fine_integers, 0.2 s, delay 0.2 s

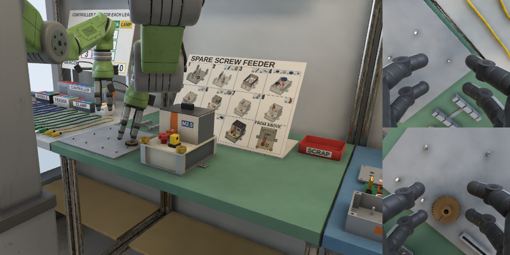R 399 185 42, -18 20 -96, 74 67 0, 46, tips 18 -31 147, 18 31 146, -18 31 147, -18 -31 147. L 467 349 95, 0 0 -100, 71 70 0, 40, tips 18 28 147, 18 -28 146, -18 -29 147, -18 28 147. Base. Camera -265 -447 335, 82 50 -29, 53 -85 3
39907,18516,4207,-11720,-26344,-1595,4574,1837,-3078,14683,1842,3096,14631,-1842,3083,14683,-1842,-3121,14659,46721,34909,9485,-12079,-28945,-11,4041,1847,2843,14699,1842,-2798,14639,-1842,-2851,14656,-1842,2800,14662,0,0,0

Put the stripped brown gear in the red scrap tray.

39895,18475,3136,-11739,-26351,-1664,4529,1837,-3081,14681,1842,3100,14626,-1842,3064,14682,-1842,-3124,14653,46748,34946,9456,-12078,-28943,7,4047,1847,2847,14695,1842,-2807,14634,-1842,-2871,14648,-1842,2758,14655,-9,-1,0
